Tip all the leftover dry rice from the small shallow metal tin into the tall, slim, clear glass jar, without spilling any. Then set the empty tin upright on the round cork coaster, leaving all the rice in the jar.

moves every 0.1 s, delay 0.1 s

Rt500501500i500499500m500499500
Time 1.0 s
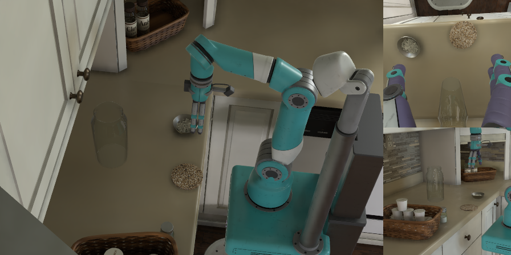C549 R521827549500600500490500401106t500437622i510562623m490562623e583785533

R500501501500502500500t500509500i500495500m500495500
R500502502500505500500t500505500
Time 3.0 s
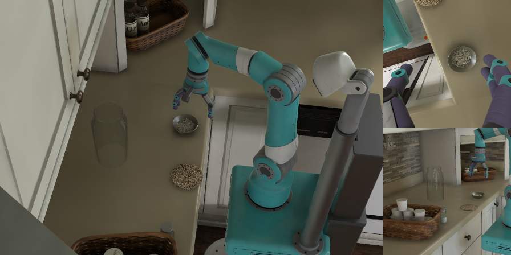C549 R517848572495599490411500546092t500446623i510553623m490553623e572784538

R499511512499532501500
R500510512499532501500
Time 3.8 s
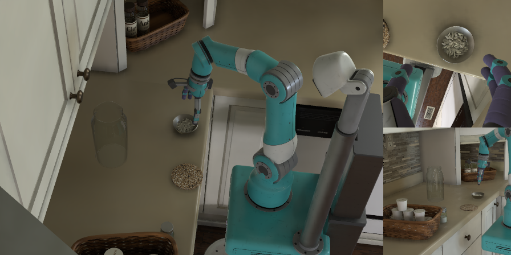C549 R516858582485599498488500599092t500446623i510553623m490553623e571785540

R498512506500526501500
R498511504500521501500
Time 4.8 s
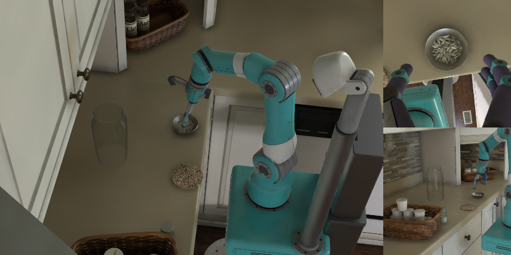C549 R515864584483598504524500597092t500446623i510553623m490553623e570785541

R497515501
R497521502
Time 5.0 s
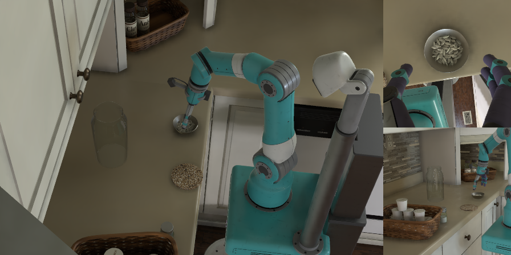C549 R514867584483599504524500597092t500446623i510553623m490553623e569785542

R497522502
R497519501t500504500i500497500m500497500
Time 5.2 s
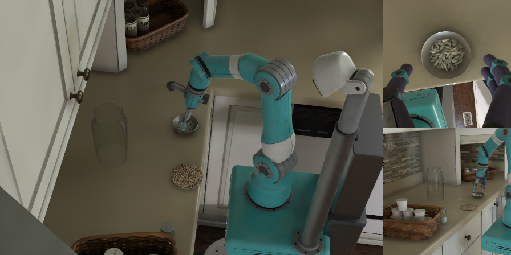C549 R514872585483599504524500597092t500446623i510553623m490553623e566786544

R498515500i500498500m500498500
R498512500i500498500m500498500
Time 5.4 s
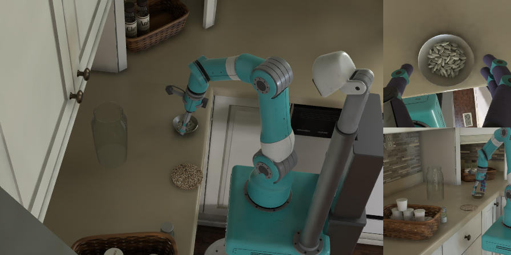C549 R513876585483599504524500597088t500449623i510551623m490551623e565786545

R498509501i500499500m500499500
R499506501t500505501i500496501m500496501
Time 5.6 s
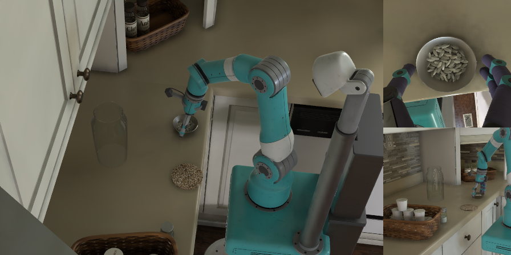C549 R513878585483599504524500597086t500450623i510551623m490551623e564786546

Rt500499500i500499500m500499500
Rt500503500i500496500m500496500
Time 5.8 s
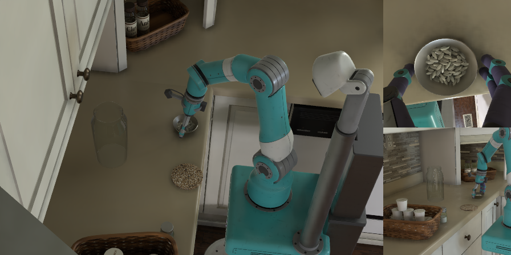C549 R513879585483599504524500597083t500452623i510549624m490549624e563787547

Rt500499500i500500499m500500499
Rt500504500i500497500m500497500
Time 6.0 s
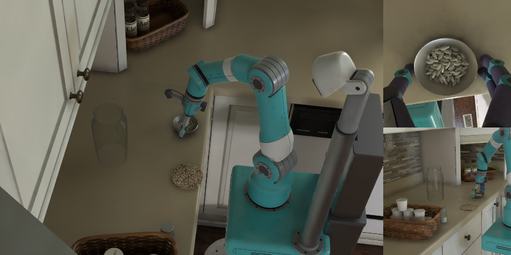C549 R513879585483598504524500597081t500452623i510547624m490547624e563786546

Ri500496500m500496500
Rt500503499
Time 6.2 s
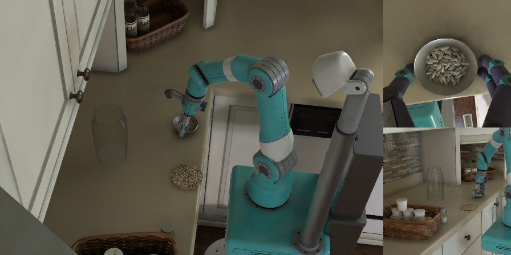C549 R513879585483598504524500597078t500454623i510546623m490546623e563786546

Rt500502500i500496500m500496500
Rt500502500i500496500m500496500
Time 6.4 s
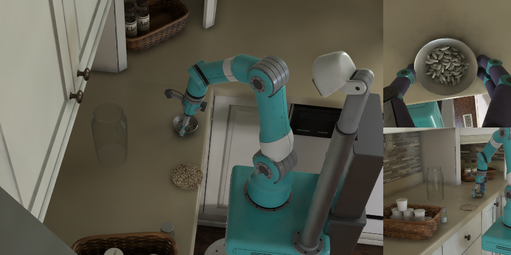C549 R513879585483598504524500597074t500455623i510544623m490544623e563786546

Rt500502500i500496500m500496500
Rt500503500i500496500m500496500
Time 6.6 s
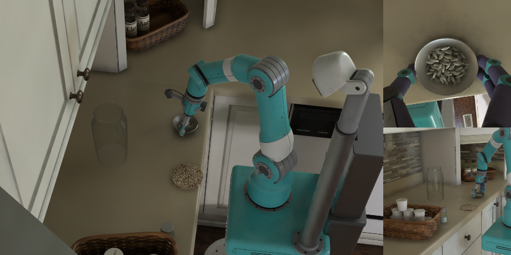C549 R513879585483598504524500597071t500456623i510542623m490541623e563786546

Rt500503500i500496500m500496500
Rt500498500i500501500m500496500
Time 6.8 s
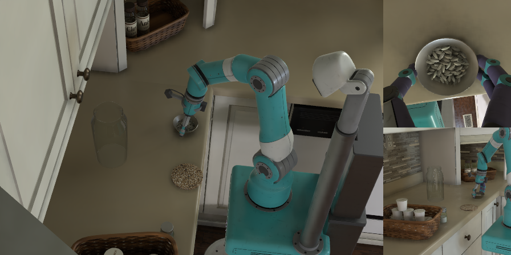C549 R513879585483598504524500597069t500457623i510541623m490539623e563786546

Ri500501500m500495500
hold
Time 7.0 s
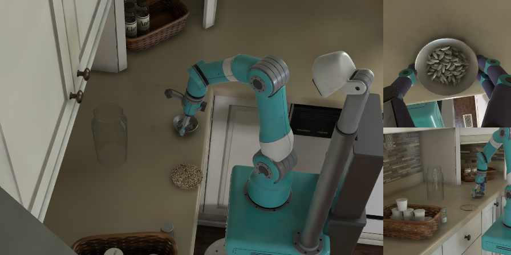C549 R513879585483598504524500597070t500455623i510542623m490538623e563786546

Rt500502500m500500499
Rt500507500i500497500m500498500
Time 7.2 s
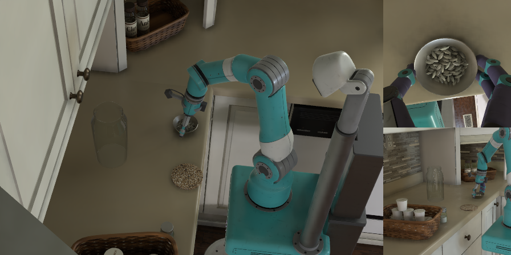C549 R513879585483598504524500597070t500455623i510542623m490537623e563786546

Rt500511500i500494500m500496500
Rt500511500i500492500m500492500
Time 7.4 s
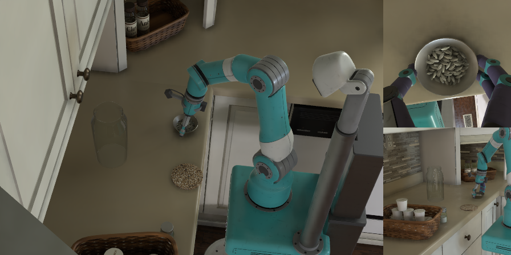C549 R513879585483598504524500597067t500458623i510541623m490537623e563786546

Rm500491500
Rt500509499i500491499m500490499
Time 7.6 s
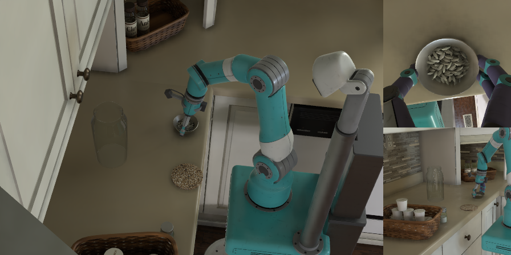C549 R513879585483598504524500597066t500458623i510540623m490537623e563786546

hold
Ri500492500
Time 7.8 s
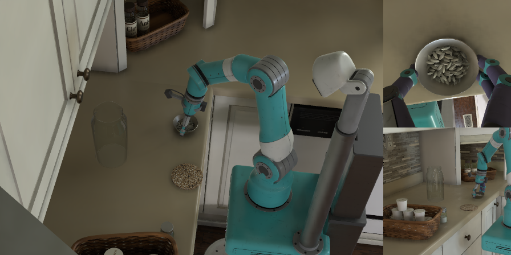C549 R513879585483598504524500597065t500458622i510540623m490536623e563786546

Rt500510500i500493500
hold
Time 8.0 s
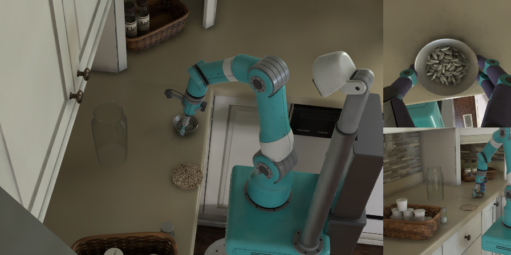C549 R513879585483598504524500597065t500458622i510540623m490536623e563786546

R500497500
R500494500
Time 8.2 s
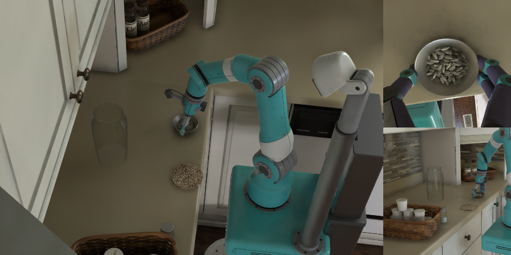C549 R513878585483599504524500597065t500458622i510540623m490536623e564786546

R500489499
R500484499500499501500
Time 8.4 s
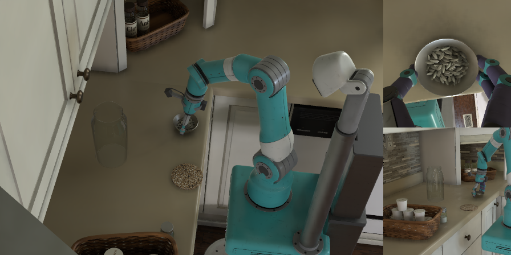C549 R513876585483598504524500597065t500458622i510540623m490536623e565786545

R498478498500498503500
R494473496501497504500
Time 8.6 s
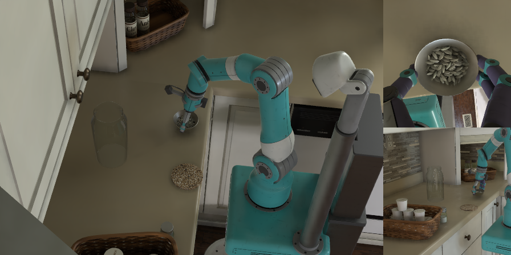C549 R512871585481598504523500597065t500458622i510540623m490536623e567785544

R489467493501496505500
R484463491501495506500
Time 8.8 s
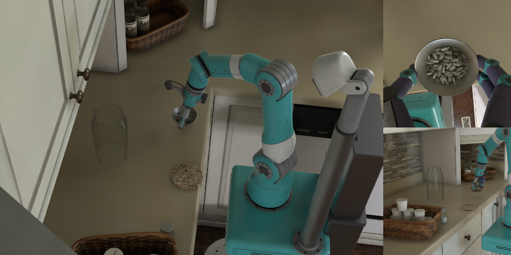C549 R510864583477597505520500598065t500458622i510540623m490536623e569785541

R480460489501494507500
R477459488502494508500
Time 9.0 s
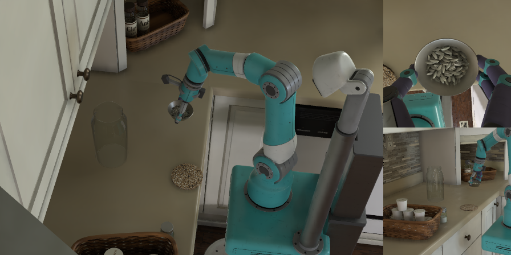C549 R506855581472596504516500599065t500458622i510540623m490536623e572785539

R475460487501494508500
R474460487501494509500
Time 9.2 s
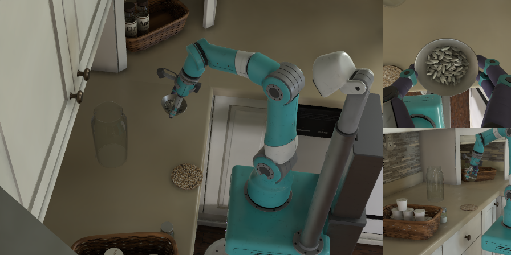C549 R500846577466594504511500599065t500458622i510540623m490536623e573784538

R473462486501493509500
R471463485501492509500
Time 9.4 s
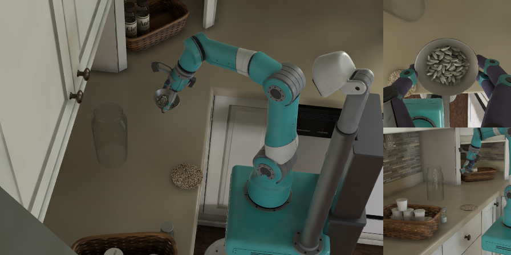C549 R495838574460592503506500600065t500458622i510540623m490536623e573784537

R469466485500492510500
R467468484500492511500
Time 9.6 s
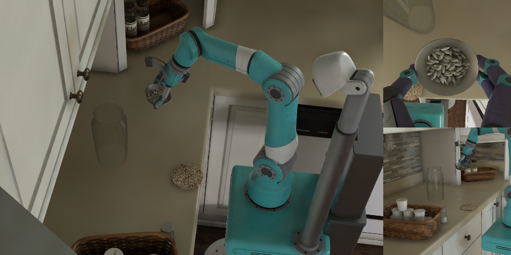C549 R488830571454589500500500600065t500458622i510540623m490536623e571785538

R465472483500491512500
R462477482499490513500
